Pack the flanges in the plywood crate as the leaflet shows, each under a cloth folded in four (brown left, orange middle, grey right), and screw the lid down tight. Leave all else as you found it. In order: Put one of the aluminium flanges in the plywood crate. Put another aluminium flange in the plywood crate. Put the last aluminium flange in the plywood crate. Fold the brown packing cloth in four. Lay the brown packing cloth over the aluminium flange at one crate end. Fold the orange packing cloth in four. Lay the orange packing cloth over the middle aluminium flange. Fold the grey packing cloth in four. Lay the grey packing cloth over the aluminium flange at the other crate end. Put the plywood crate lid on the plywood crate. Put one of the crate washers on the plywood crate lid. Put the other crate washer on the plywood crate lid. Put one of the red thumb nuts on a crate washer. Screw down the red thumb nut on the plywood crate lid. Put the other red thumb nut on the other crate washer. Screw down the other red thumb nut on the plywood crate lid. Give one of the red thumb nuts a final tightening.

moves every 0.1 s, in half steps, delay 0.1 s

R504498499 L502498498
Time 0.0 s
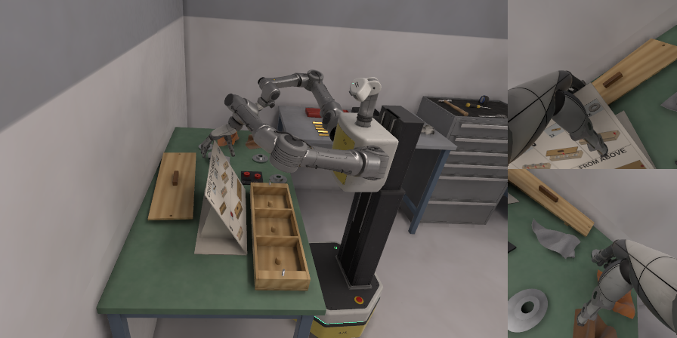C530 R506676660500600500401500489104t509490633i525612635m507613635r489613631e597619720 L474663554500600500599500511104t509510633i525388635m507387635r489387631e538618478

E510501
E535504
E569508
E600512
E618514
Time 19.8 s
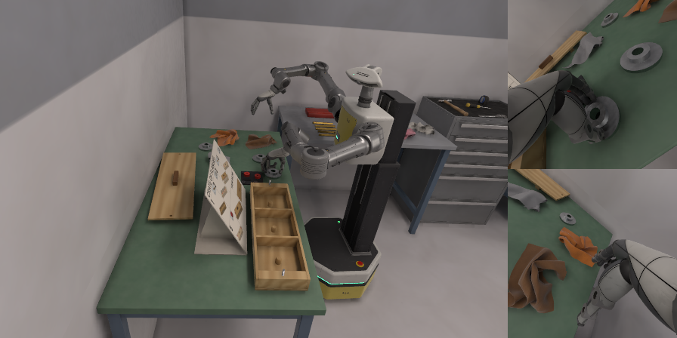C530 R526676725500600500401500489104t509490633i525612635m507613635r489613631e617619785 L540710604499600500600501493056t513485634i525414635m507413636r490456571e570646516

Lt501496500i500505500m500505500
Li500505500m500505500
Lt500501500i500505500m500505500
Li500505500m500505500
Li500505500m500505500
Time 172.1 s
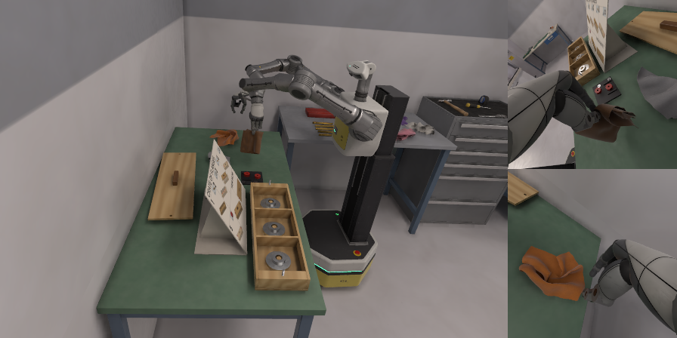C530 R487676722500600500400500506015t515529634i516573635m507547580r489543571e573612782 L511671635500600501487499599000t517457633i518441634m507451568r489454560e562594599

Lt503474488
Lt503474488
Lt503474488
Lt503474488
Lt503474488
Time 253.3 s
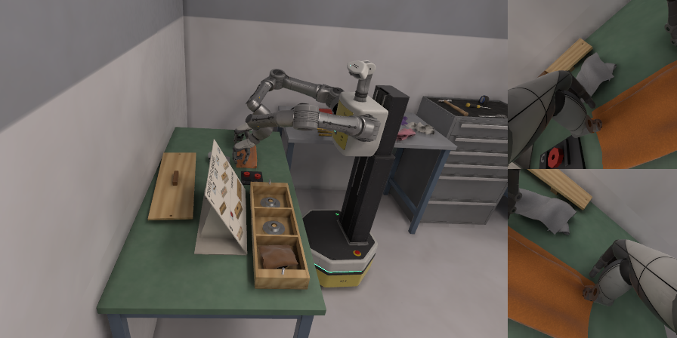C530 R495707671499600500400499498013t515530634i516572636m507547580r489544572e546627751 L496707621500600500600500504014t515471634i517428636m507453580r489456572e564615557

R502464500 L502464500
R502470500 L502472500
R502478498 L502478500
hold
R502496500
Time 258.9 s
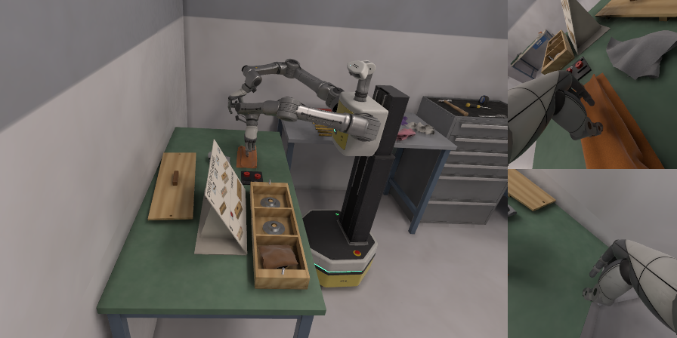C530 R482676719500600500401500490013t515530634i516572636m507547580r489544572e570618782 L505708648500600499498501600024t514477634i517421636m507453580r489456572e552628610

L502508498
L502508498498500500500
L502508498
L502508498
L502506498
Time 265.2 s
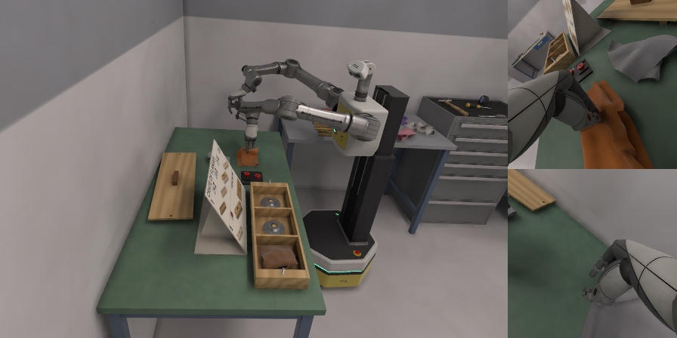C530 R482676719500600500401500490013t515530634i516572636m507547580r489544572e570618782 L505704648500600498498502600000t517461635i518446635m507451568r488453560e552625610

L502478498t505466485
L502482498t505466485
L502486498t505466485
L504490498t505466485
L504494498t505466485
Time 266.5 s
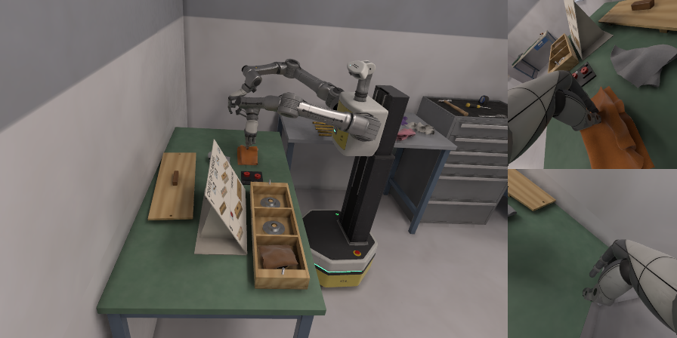C530 R482676719500600500401500490013t515530634i516572636m507547580r489544572e570618782 L505698648500600499498501600000t517461635i518446635m507451568r488453560e553621608

L504466498t505466485e506478506
L502460498t505466485e509468511
L502456498t505466485e509470509
L502456498502500500500t505466485e508476504
L502456498t505466485e507474508
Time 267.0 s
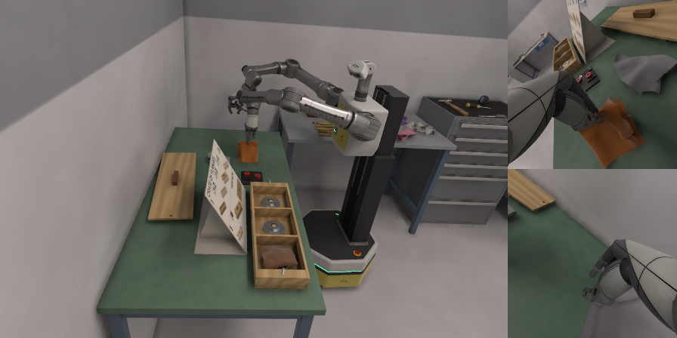C530 R482676719500600500401500490013t515530634i516572636m507547580r489544572e570618782 L505689648500600499498501600000t517461635i518446635m507451568r488453560e555613609

L502458496t505466485e511468511
L502460494t505466485
L504462492t505466485
L507464484t505466485
L508466476t505466485
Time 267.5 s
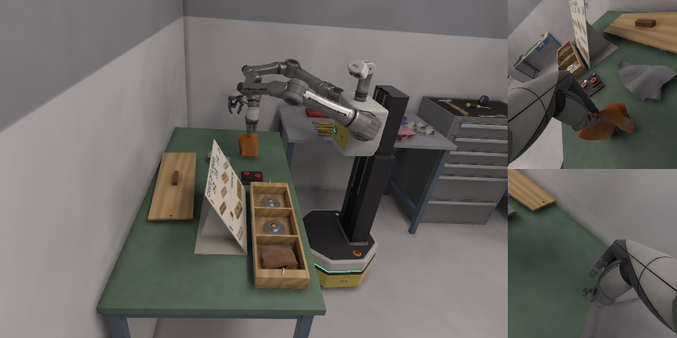C530 R482676719500600500401500490013t515530634i516572636m507547580r489544572e570618782 L506679647500600500498500600000t517461635i518446635m507451568r488453560e558605608

L508468472t505466485e509476487
L508472470500498498500t505466485e513472491
L508474472t505466485e511476489
L508480476t505465485
L507484482t505465485
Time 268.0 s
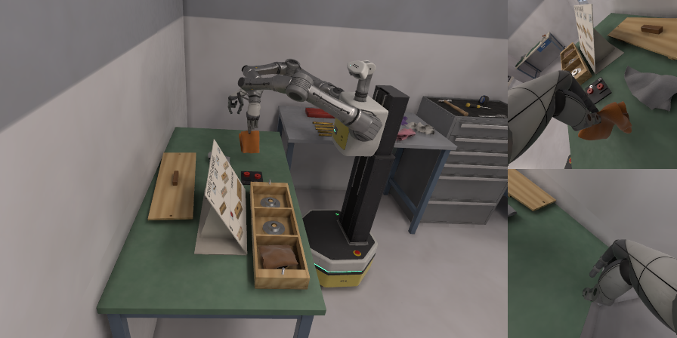C530 R482676719500600500401500490013t515530634i516572636m507547580r489544572e570618782 L507671640500600500497500600000t517461635i518446635m507451568r488453560e561597603

L505488486t505466485
Lt505466485
Lt505466485
L504498498t505466485
Lt505466485
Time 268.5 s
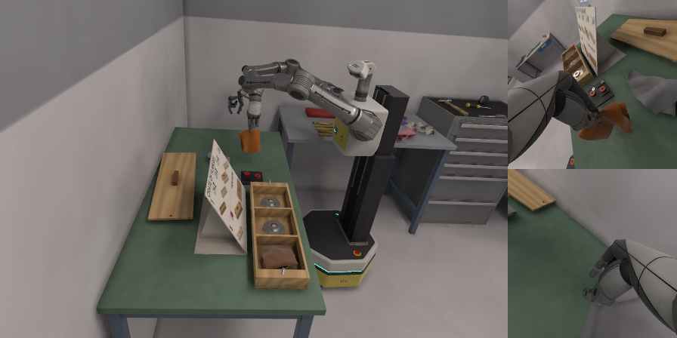C530 R482676719500600500401500490013t515530634i516572636m507547580r489544572e570618782 L507669638501600500497500600000t517461635i518446635m507451568r488453560e561596602

Lt505466485
Lt505466485
Lt505466485
Lt505466485
Lt505466485
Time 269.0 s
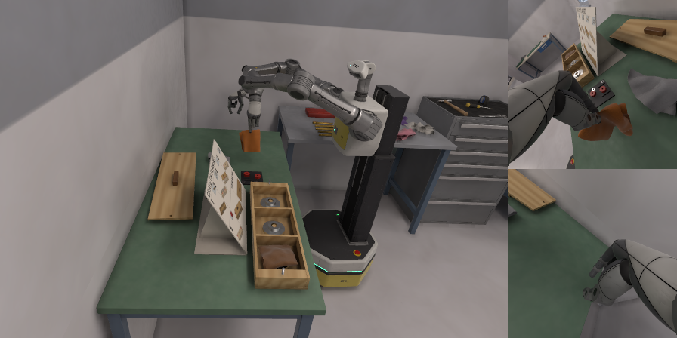C530 R482676719500600500401500490013t515530634i516572636m507547580r489544572e570618782 L508669638501600500497500600000t517461635i518446635m507451568r488453560e561596602

Lt505466485
Lt505466485
Lt505466485
Lt505466485
Lt505466485
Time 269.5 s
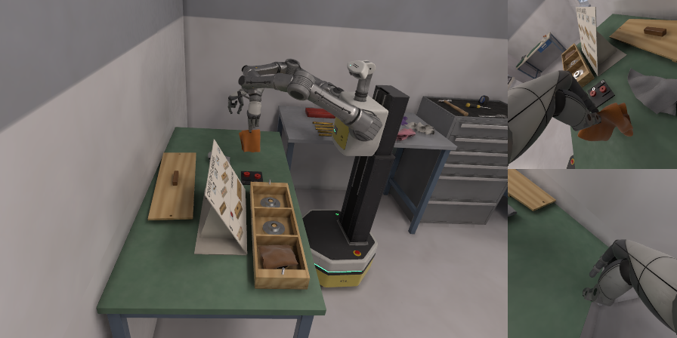C530 R482676719500600500401500490013t515530634i516572636m507547580r489544572e570618782 L508669638501600500497500600000t517461635i518446635m507451568r488453560e561596602

Lt505466485
Lt505466485
Lt505466485
Lt505466485
Lt505466485
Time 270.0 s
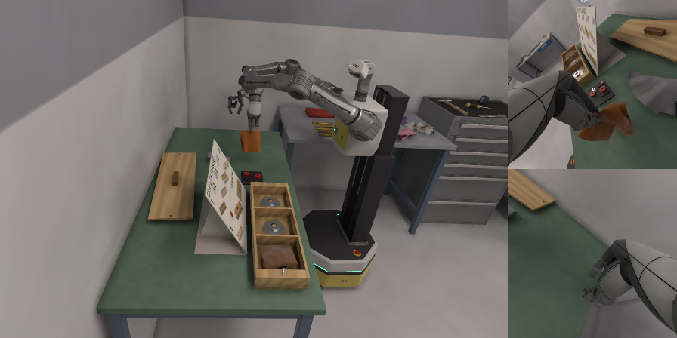C530 R482676719500600500401500490013t515530634i516572636m507547580r489544572e570618782 L508669638501600500497500600000t517461635i518446635m507451568r488453560e561596602

Lt505466485
L504498492t505466485
L509496483500498502500t505466485
L514494471t505466485
L517490459t505466485
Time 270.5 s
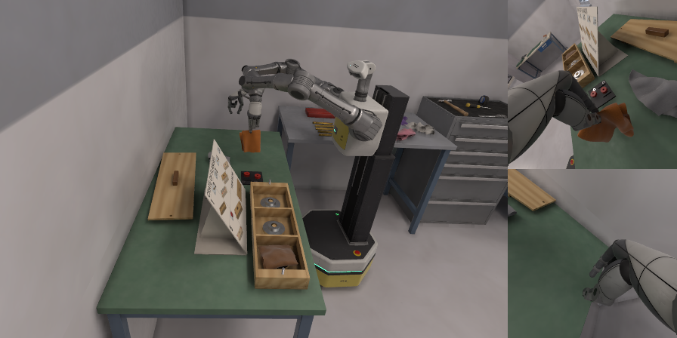C530 R482676719500600500401500490013t515530634i516572636m507547580r489544572e570618782 L509669635500600500496500600000t517461635i518446635m507451568r488453560e562595598

L521488447t505466485
L526486438t505466485
L528486434t505466485
L528484432t505466485
L528484432t505466485
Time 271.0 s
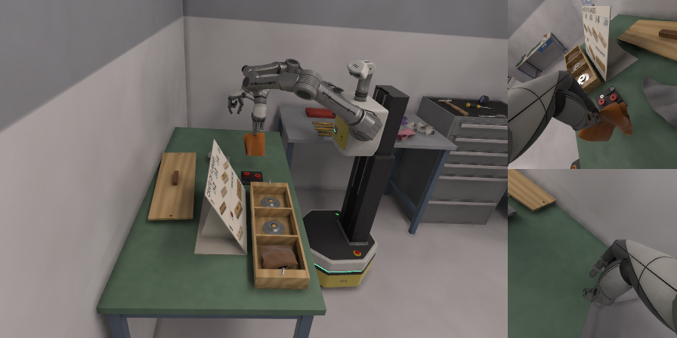C530 R482676719500600500401500490013t515530634i516572636m507547580r489544572e570618782 L515666619499600500496500600000t517461635i518446635m507451568r488453560e567589582

L528486432t505466484
L526486432t505466484
L526486432500498500500t504466485e529486450
L528488432t504466485
L529488430t504465485
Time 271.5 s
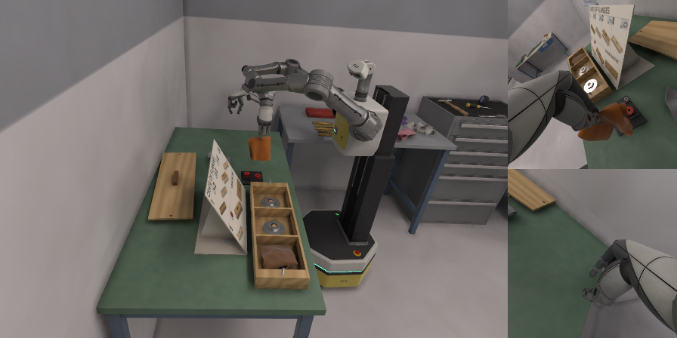C530 R482676719500600500401500490013t515530634i516572636m507547580r489544572e570618782 L521663601499600501496499600000t517461635i518446635m507451568r488453560e576585566

L525490429t504465485
L523494429t504465485
L523498429t504466485
L521500429t505466484
L521500427t505466485e533502458
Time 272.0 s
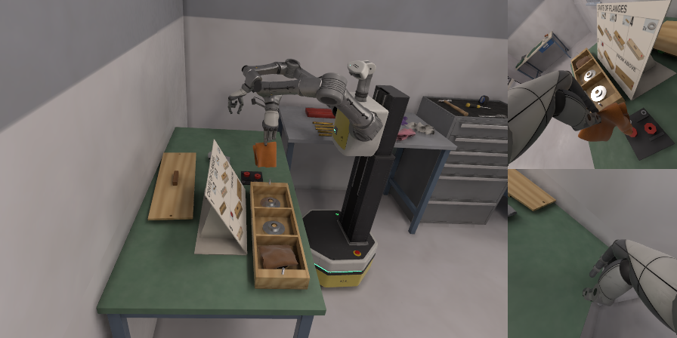C530 R482676719500600500401500490013t515530634i516572636m507547580r489544572e570618782 L527662582499600501496499600000t517461635i518446635m507451568r488453560e586584551

L521500427t504466485
L521498429t504466485
L521498429t504466485
L521502429t504466485
L518506431t504466485
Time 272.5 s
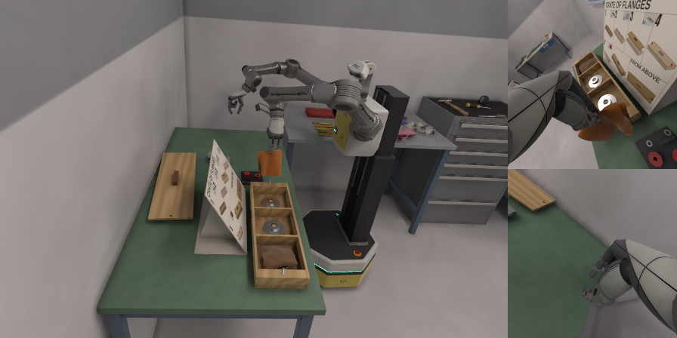C530 R482676719500600500401500490013t515530634i516572636m507547580r489544572e570618782 L532662563499600501496499600000t517461635i518446635m507451568r488453560e597586538

L516512433t504466485
L514518435t504466485
L510526437t504466485e517516477
L508534438498498500500t504466485
L505534446t504466485
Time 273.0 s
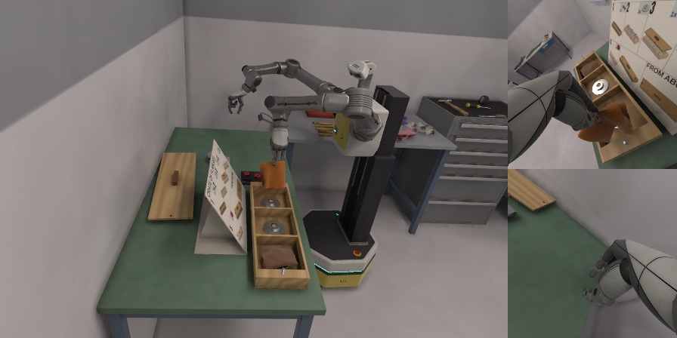C530 R482676718500600500401500490013t515530634i516572636m507547580r489544572e570618782 L534668545500600500495500600000t517461635i518446635m507451568r488453560e604590529

L505530454t504466485
L504524466t504466485
L504518474t504466485
L503508484t504466485
Lt505466485
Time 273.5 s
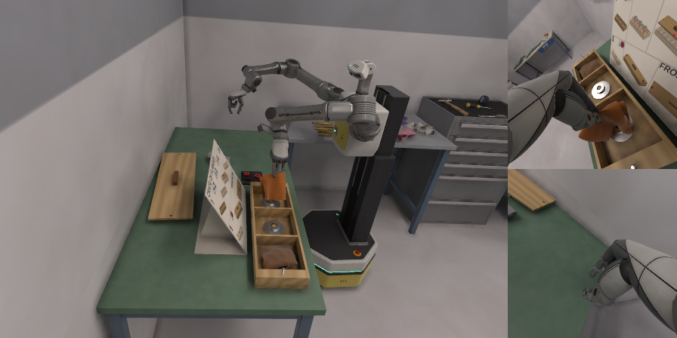C530 R482676718500600500401500490013t515530634i516572636m507547580r489544572e570618782 L535675536500600500495500600000t517461635i518446635m507451568r488453560e607594525

Lt505466485
Lt505466485
Lt505466485
Lt505466485
Lt505466485
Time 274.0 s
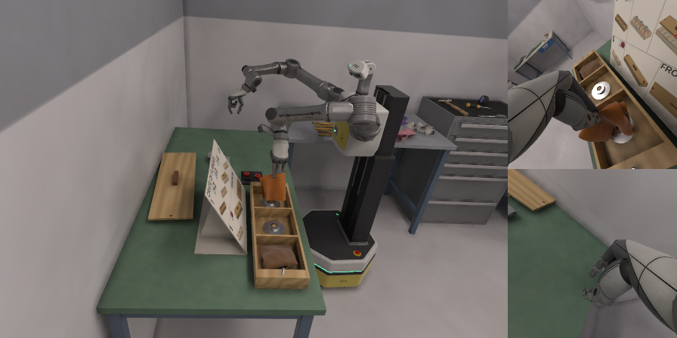C530 R482676718500600500401500490013t515530634i516572636m507547580r489544572e570618782 L535674536500600500495500600000t517461635i518446635m507451568r488453560e607594525

L504498504t505466485
Lt505466485
Lt505466485
Lt505466485
Lt505466485
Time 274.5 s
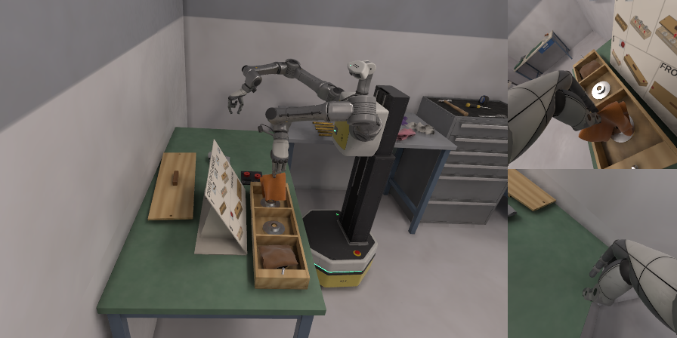C530 R482676718500600500401500490013t515530634i516572636m507547580r489544572e570618782 L535674537500600500495500600000t517461635i518446635m507451568r488453560e607594526

Lt505466485
Lt505466485
Lt505466485
Lt505466485
L502500498t505466485
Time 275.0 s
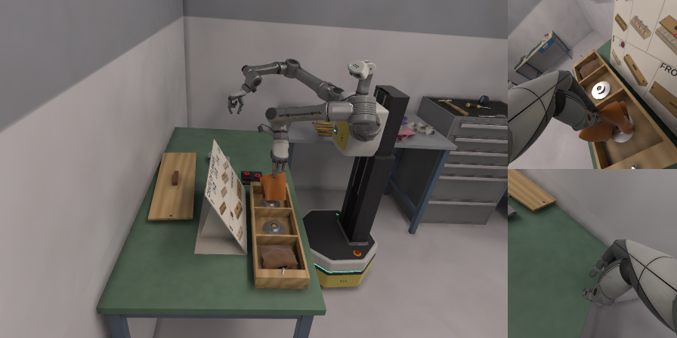C530 R482676718500600500401500490013t515530634i516572636m507547580r489544572e570618782 L535674537500600500495500600000t517461635i518446635m507451568r488453560e607594526

L502502496t505466485
L503504492t505466485
L501506488t505466485
L501510484t505466485
L501512478t505466485
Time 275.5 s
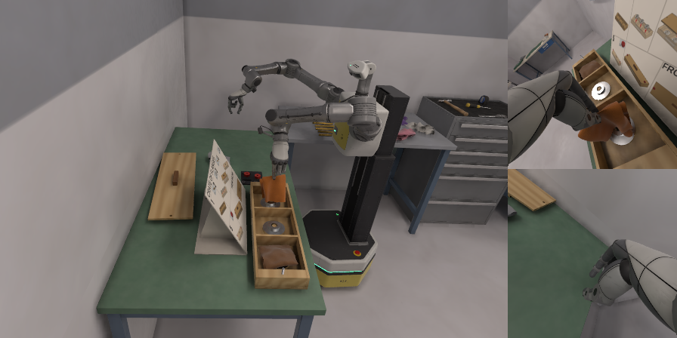C530 R482676718500600500401500490013t515530634i516572636m507547580r489544572e570618782 L535676534500600500495500600000t517461635i518446635m507451568r488453560e607595525

L502514474500502500500t505466485
L504514474t505466485
L504516474t505466485
L502516474t505466484
L502516474t505466484
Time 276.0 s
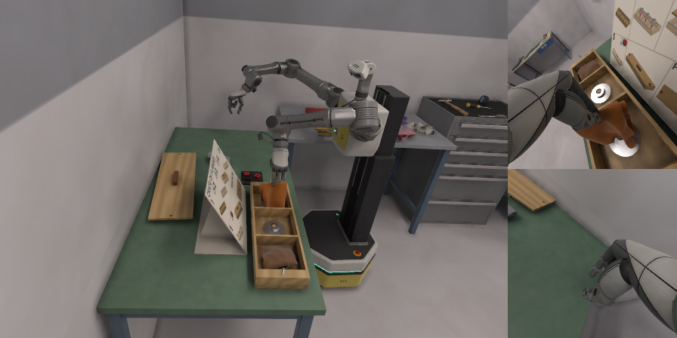C530 R482676718500600500401500490013t515530634i516572636m507547580r489544572e570618782 L535681527500600500496500600000t516461635i518446635m507451568r488453560e609598522

L502514474t505465484
L502514474t505465484
L504512474t505465484
L504512474t505465484e500504498
L502512474t505465484
